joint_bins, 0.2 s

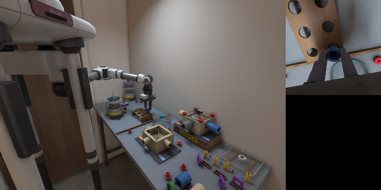R joints 1 95 97 104 87 82 35, 542 -396 89, -1 0 -100, 65 -76 0, 28. Torso joints 673. Base. Camera -359 -486 491, 94 13 -31, 13 -99 -2

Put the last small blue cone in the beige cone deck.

120 138 117 133 116 136 125 59 128 128 128 128
